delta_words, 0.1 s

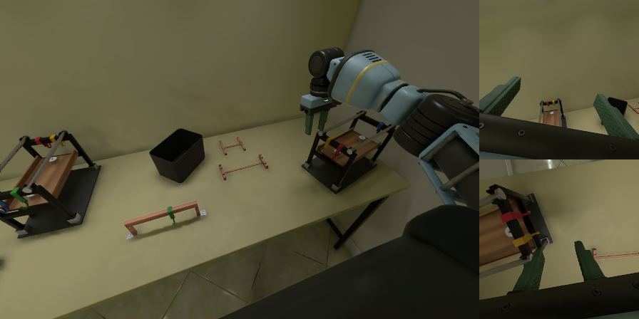R 260 380 546, 9 99 -12, -90 3 -43, 46. L -488 23 86, -23 7 97, 91 37 19, 110. Base. Head -20 44. Camera 638, 0 70 72, 100 0 0

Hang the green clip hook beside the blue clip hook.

R left 45 down 11 near 20 tipaway 1 cw 9 tipleft 1 L right 0 B500500500
